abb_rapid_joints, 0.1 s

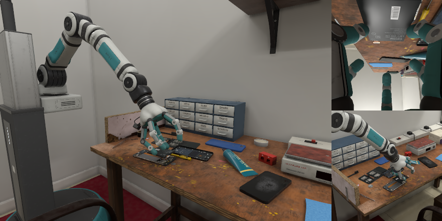R joints 83 47 86 -7 11 -27, 144 -755 75, 5 -59 -80, 64 -60 48, 89, tips 0 -55 147, 53 -13 147, 30 41 147, -30 42 146, -49 -16 147. Torso joints 599. Camera -324 -1149 296, 75 64 -17, 65 -76 -1
MoveAbsJ [83.2,47.0,85.5,-7.3,10.9,-27.2], vmax, fine, tool0;
g_MoveTo 88.8;
Set_thumb [0.0,-54.8,146.6];
Set_index [53.4,-13.5,146.8];
Set_middle [30.1,41.3,146.7];
Set_ring [-30.2,41.6,146.4];
Set_little [-48.6,-16.0,146.5];
Set_torso [598.7];

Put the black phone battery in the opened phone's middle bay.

MoveAbsJ [83.3,44.2,92.1,6.7,7.4,-43.1], vmax, fine, tool0;
g_MoveTo 86.7;
Set_thumb [0.0,-51.8,146.3];
Set_index [48.9,-15.8,146.6];
Set_middle [30.0,41.2,146.8];
Set_ring [-29.9,41.7,146.7];
Set_little [-49.4,-16.5,145.8];
